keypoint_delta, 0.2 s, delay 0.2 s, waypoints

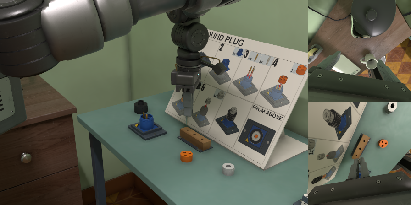R 85 409 908, 0 100 0, -29 0 -96, 6. L -649 225 1139, 0 100 0, 91 0 -42, 110. Base. Camera 502, -1 39 92, 100 2 0

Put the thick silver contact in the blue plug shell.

R457485528491500496508500505 L500500501 B499500500
